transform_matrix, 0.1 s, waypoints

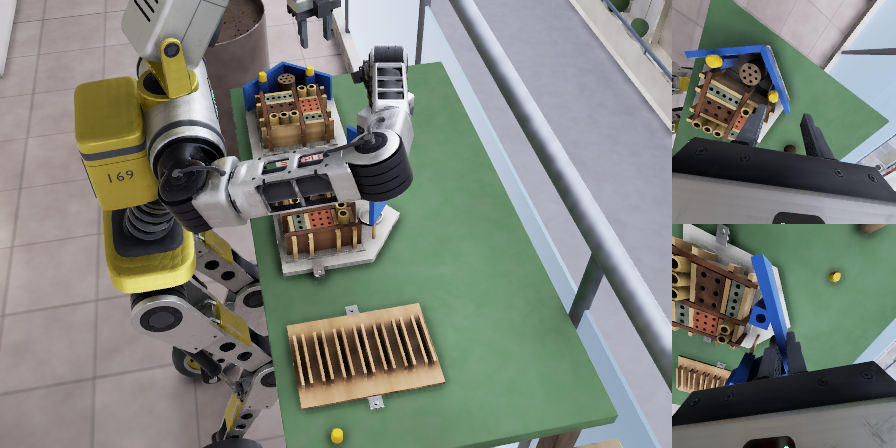R 415 -55 158, 0 0 -100, 84 55 0, 10. L 376 343 171, 1 0 -100, 96 28 0, 49. Base. Camera 72 -1050 1112, 16 65 -74, 97 -25 -2
right matrix: -0.549 0.836 0.001 0.415 0.836 0.549 -0.002 -0.055 -0.002 0.000 -1.000 0.158; gripper: 0.010
left matrix: -0.279 0.960 0.005 0.376 0.960 0.279 0.000 0.343 -0.002 0.005 -1.000 0.171; gripper: 0.049
base: 0.000 0.000 0.000

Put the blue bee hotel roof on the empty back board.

right matrix: -0.549 0.836 0.000 0.415 0.836 0.549 -0.001 -0.055 -0.001 0.000 -1.000 0.154; gripper: 0.000
left matrix: -0.279 0.960 0.006 0.377 0.960 0.279 0.000 0.344 -0.002 0.005 -1.000 0.172
